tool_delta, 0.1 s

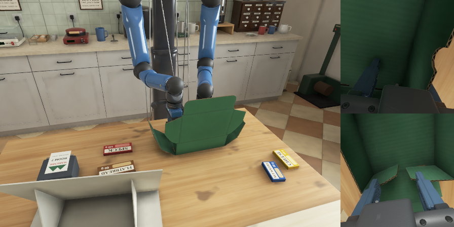R 23 598 841, -1 100 2, 28 3 -96, 67. L 171 667 938, -1 100 2, -28 -2 96, 63. Base. Camera 683, 1 52 85, 100 -2 0

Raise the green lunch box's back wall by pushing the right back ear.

R499503513502500500502 L500498491500500500501 B500500500
